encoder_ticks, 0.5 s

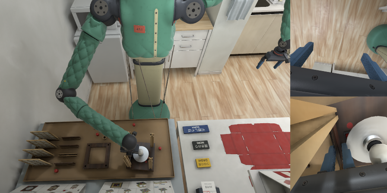R joints 44 33 -72 96 50 -88 63, 691 -113 80, 0 -8 -100, 6 99 -8, 16. L joints 26 127 -91 114 115 -28 -29, 150 848 316, 0 0 -100, 0 -100 0, 110. Torso joints 943. Base. Camera 983 25 1146, -57 -4 -82, -2 100 -3
2548,2426,1228,3144,2612,1045,2761,16,2339,3495,1018,3348,3360,1731,1723,110,943,0,0,2048

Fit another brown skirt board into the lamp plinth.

2565,2438,1245,3188,2628,1001,2775,16,2339,3495,1017,3347,3360,1731,1723,110,943,0,0,2048
